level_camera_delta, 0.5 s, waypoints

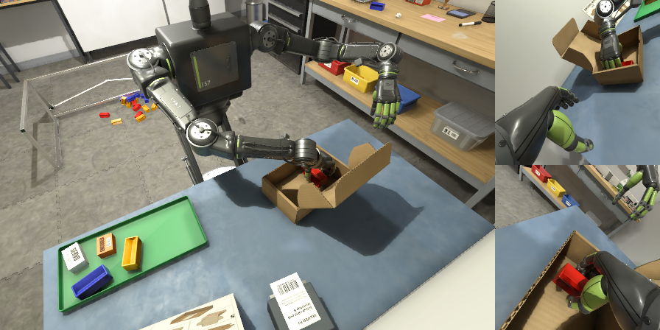R 212 730 606, -1 100 1, 78 0 63, 45, tips 15 17 124, 21 76 126, 3 77 126, -12 77 122, -28 79 109. L 440 607 757, -3 98 -17, 18 17 97, 80, tips 15 1 124, 21 -94 126, 4 -95 125, -13 -95 121, -28 -96 106. Base. Camera 760, -3 74 67, 100 4 0

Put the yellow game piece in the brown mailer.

R488420496500501500501t500500500i500500500m500499500r500500500l500500500 L500500500t500500500i500500500m500500500r500500500l500500501 B500500500
